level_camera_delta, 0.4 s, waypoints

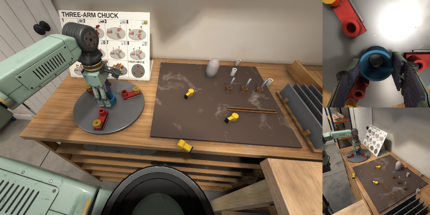R -227 426 403, 0 100 0, -9 0 -100, 57. Camera 1337, 0 78 63, 100 0 0

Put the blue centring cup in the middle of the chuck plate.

R499509500500500500492
